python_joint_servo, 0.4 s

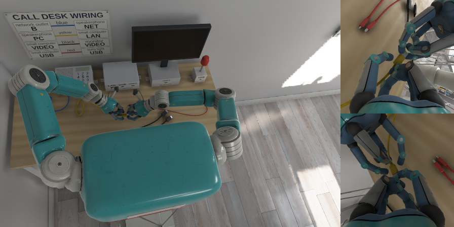R joints 53 36 -76 109 -119 38 -4, 363 26 84, 7 72 -69, -6 -69 -72, 0, tips 0 12 105, 10 0 121, 0 -15 79, -10 0 122. L joints 93 37 -126 96 0 27 -99, 369 60 82, -28 -64 -72, 2 -75 66, 0, tips 0 -12 106, 20 0 123, 0 15 79, -20 0 123. Torso joints 484. Base. Camera -165 91 1196, 40 -22 -89, -21 -97 15
right.servo_j([0.929, 0.636, -1.324, 1.901, -2.073, 0.659, -0.066])
right.gripper.move(0.000)
right.move_thumb(0.000, 0.012, 0.105)
right.move_index(0.010, 0.000, 0.121)
right.move_middle(0.000, -0.015, 0.079)
right.move_ring(-0.010, 0.000, 0.122)
left.servo_j([1.621, 0.649, -2.199, 1.682, 0.005, 0.478, -1.735])
left.gripper.move(0.000)
left.move_thumb(0.000, -0.012, 0.106)
left.move_index(0.020, 0.000, 0.123)
left.move_middle(0.000, 0.015, 0.079)
left.move_ring(-0.020, 0.000, 0.123)
torso.move(0.484)
base.move(0.000, 0.000, 0.000)

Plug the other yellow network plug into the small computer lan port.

right.servo_j([0.929, 0.636, -1.324, 1.901, -2.073, 0.658, -0.067])
right.move_thumb(0.000, 0.016, 0.102)
right.move_index(-0.008, 0.000, 0.110)
right.move_middle(0.000, -0.017, 0.079)
right.move_ring(0.008, 0.000, 0.111)
left.servo_j([1.620, 0.646, -2.199, 1.683, 0.004, 0.471, -1.734])
left.move_thumb(0.000, -0.015, 0.102)
left.move_index(0.007, 0.000, 0.121)
left.move_middle(0.000, 0.017, 0.079)
left.move_ring(-0.007, 0.000, 0.121)
